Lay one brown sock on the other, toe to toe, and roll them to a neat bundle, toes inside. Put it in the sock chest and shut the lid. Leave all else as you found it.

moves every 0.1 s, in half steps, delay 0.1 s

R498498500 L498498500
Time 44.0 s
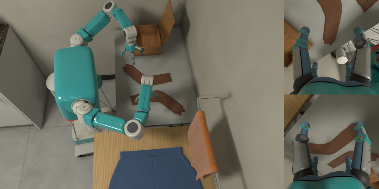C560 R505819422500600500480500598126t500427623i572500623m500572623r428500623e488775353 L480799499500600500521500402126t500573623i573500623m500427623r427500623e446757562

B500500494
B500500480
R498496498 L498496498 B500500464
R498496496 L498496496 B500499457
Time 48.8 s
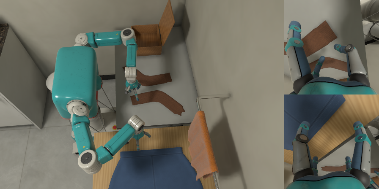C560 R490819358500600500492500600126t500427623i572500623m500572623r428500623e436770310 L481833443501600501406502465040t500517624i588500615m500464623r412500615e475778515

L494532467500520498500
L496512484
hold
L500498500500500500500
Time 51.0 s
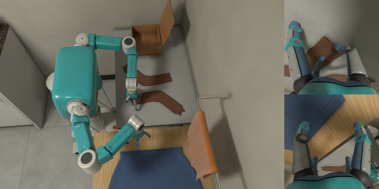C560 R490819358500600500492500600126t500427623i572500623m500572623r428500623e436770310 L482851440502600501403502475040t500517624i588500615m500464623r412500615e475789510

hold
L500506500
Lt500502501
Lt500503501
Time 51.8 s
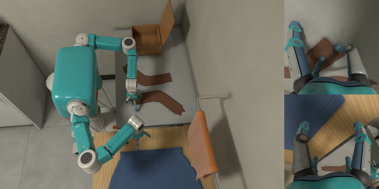C560 R490819358500600500492500600126t500427623i572500623m500572623r428500623e436770310 L482852440502600501403503475039t500516623i588500615m500464622r412500615e475789510

Lt500505503
hold
L498502500
Lt500503502m500509501
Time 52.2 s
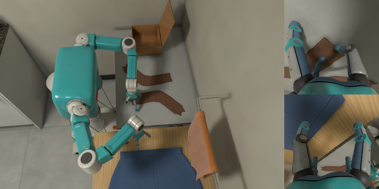C560 R490819358500600500492500600126t500427623i572500623m500572623r428500623e436770310 L482851440502600501403502475039t500517623i588500615m500464623r412500615e475789510

Lt500501500m500508502
Lt500497500m500513499
Lt500484496m500514497
Lt500485497m500514497
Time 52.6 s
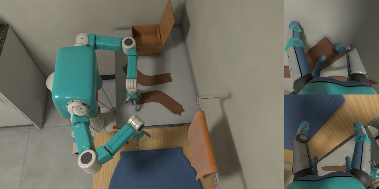C560 R490819358500600500492500600126t500427623i572500623m500572623r428500623e436770310 L482851440502600501403502475028t500514623i588500615m500473623r412500615e475789510

Lt500491498m500513497
Lm500512497
Lm500512496
Lm500512495
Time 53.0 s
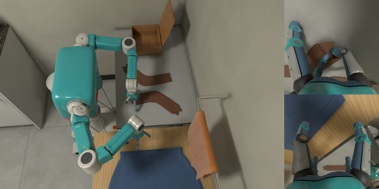C560 R490819358500600500492500600126t500427623i572500623m500572623r428500623e436770310 L482852440502600501403502475002t500503621i588500615m500487620r412500615e475789510

Lt500499499m500513495
L498498500t500498498m500513494
Lt500496497m500513493
Lt500493496m500514492
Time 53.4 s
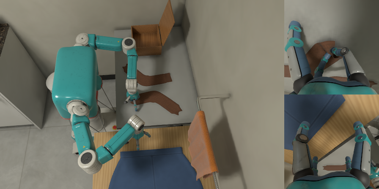C560 R490819358500600500492500600126t500427623i572500623m500572623r428500623e436770310 L482852440502600501403502475001t500505622i588500615m500490620r412500615e475789510

Lt500491495
L500492500t500489495
L504486501t500488494m500514492
L508472503t500493497
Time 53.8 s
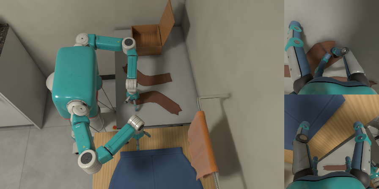C560 R490819358500600500492500600126t500427623i572500623m500572623r428500623e436770310 L482851440502600501403502475001t500504622i588500615m500490621r412500615e475789511

L510458503498498498500t500497498
L515440504t500498498
L519424506498496498500m500515491
L523406505498494498500m500514491
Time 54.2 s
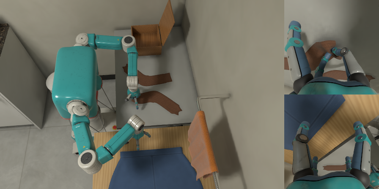C560 R490819358500600500492500600126t500427623i572500623m500572623r428500623e436770310 L485841441503600500403503474000t500507623i588500615m500493620r412500615e475782512

L525392507496492497500m500513491
L525384507495488495500
L527378507493484495500
L527374503491478495500
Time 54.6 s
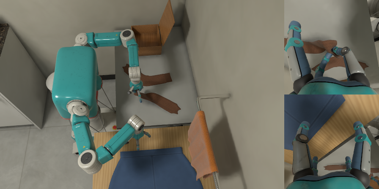C560 R490819358500600500492500600126t500427623i572500623m500572623r428500623e436770310 L491818442506600497406504466000t500508624i588500615m500496618r412500615e473769514

L527372503491472495500
L523376503491466495500
L521378503489460495500
L513390506489454495500
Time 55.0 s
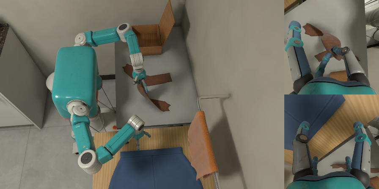C560 R490819358500600500492500600126t500427623i572500623m500572623r428500623e436770310 L496792443511599491416504446000t500508624i588500615m500496618r412500615e469756513

L505400509487450496500
L498416516488446498500
L491428525486444500500
L482444531486442502500
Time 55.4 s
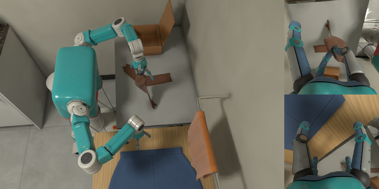C560 R490819358500600500492500600126t500427623i572500623m500572623r428500623e436770310 L497772445517598487443500418000t500509624i588500615m500496618r412500615e464746515

L477452537486440502500e479466543
L473460540486438502500
L469466542486438504500
L467470545484438504500
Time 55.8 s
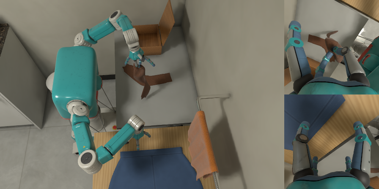C560 R490819358500600500492500600126t500427623i572500623m500572623r428500623e436770310 L493762453522596485484489402000t500509624i588500615m500496617r412500615e459740525

L468474547486438504500
L464480549486438504500
L462486551486438504500
L461490556488438504500
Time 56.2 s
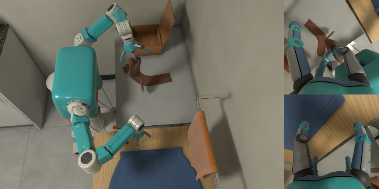C560 R490819358500600500492500600126t500427623i572500623m500572623r428500623e436770310 L485758464527595486529478407000t500509624i588500615m500497617r412500615e454736536

L459494556489438506500
L459498558489438506500
L459500560489438506500
L457502560488438504500
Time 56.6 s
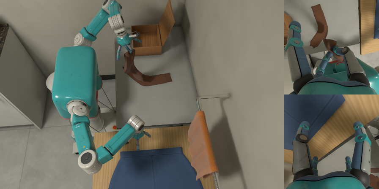C560 R490819358500600500492500600126t500427623i572500623m500572623r428500623e436770310 L477758476529595490568472432000t500509624i588500615m500497617r412500615e447734548

L457502558490438503500e454488550
L461500554491442505500e455488544
L466500547490450503500
L473500540492458503500
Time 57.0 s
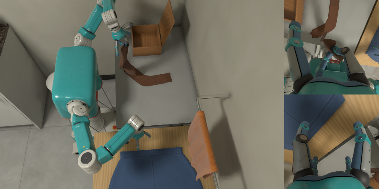C560 R490819358500600500492500600126t500427623i572500623m500572623r428500623e436770310 L468758488530595495591470470000t500509624i588500615m500497617r412500615e437732558

L478500531494466503500
L483498522496476502500
L488498516498484502500
hold
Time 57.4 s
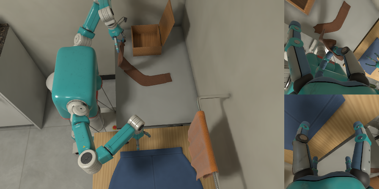C560 R490819358500600500492500600126t500427623i572500623m500572623r428500623e436770310 L464759495529596498595470493000t500509624i588500615m500497617r412500615e433732562

L496498501500498500500
hold
hold
hold
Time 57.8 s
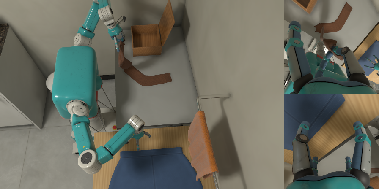C560 R490819358500600500492500600126t500427623i572500623m500572623r428500623e436770310 L463759495529596498595471495000t500509624i588500615m500497617r412500615e433732562

hold
hold
hold
hold
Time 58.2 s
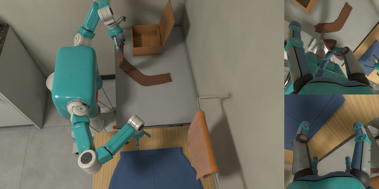C560 R490819358500600500492500600126t500427623i572500623m500572623r428500623e436770310 L463759495529596498595471495000t500509624i588500615m500497617r412500615e433732562

hold
hold
hold
hold
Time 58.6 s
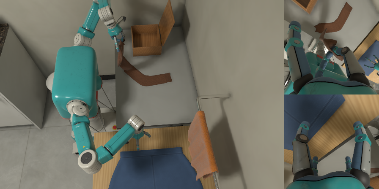C560 R490819358500600500492500600126t500427623i572500623m500572623r428500623e436770310 L463759495529596498595471495000t500509624i588500615m500497617r412500615e433732562

hold
hold
hold
hold
